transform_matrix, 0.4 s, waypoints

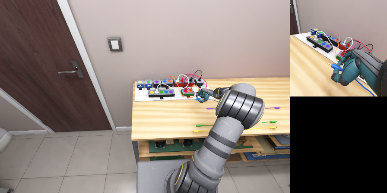R 494 -193 95, -5 46 -89, 99 13 1, 3, tips 15 26 90, 16 46 92, 5 38 54. Base. Camera 19 154 645, 68 -3 -73, -4 -100 0
matrix: -0.119 0.992 -0.046 0.494 0.881 0.127 0.455 -0.193 0.458 0.014 -0.889 0.095; gripper: 0.003; thumb: 0.015 0.026 0.090; index: 0.016 0.046 0.092; middle: 0.005 0.038 0.054
base: 0.000 0.000 0.000

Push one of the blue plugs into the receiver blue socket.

matrix: -0.246 0.965 0.093 0.558 0.968 0.239 0.082 -0.114 0.057 0.110 -0.992 0.132; gripper: 0.000; thumb: 0.016 0.029 0.089; index: 0.016 0.042 0.090
